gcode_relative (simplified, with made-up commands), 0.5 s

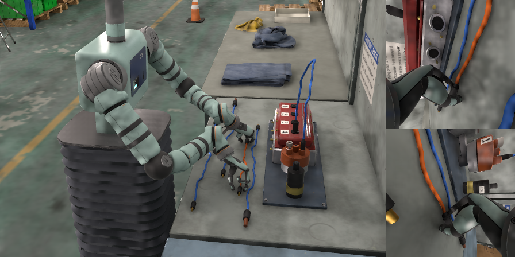R 454 -124 813, 0 -51 -86, 100 0 0, 16, tips 13 19 104, 13 59 105, 6 36 62. L 451 231 812, -1 51 -86, -100 -2 0, 15, tips 13 -20 105, 13 -59 105, 5 -37 63. Base. Camera 576 -1479 1729, -18 88 -45, 98 18 -4

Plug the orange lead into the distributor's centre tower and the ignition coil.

T1 G91 G1 X0.0 Y0.0 Z0.0 A0.0 B0.0 C0.0 S5.0
T1 M100 (thumb) 0.1 6.2 0.0
T1 M100 (index) 0.1 -8.2 0.1
T2 G91 G1 X0.0 Y0.0 Z0.0 A0.0 B0.0 C0.0 S0.0
T2 M100 (thumb) -0.4 -9.4 0.1
T2 M100 (index) 0.6 8.7 0.1
